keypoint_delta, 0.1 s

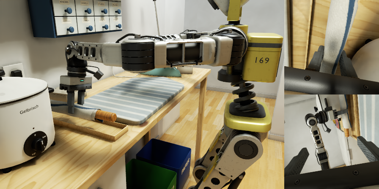R -43 167 1010, -49 17 -85, 9 99 15, 110. L -243 313 744, -9 98 -18, -47 -20 -86, 34. Base. Camera 380, 0 33 94, 100 1 0

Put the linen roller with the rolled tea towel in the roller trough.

R500500500 L502520504502502505498500497 B500500500
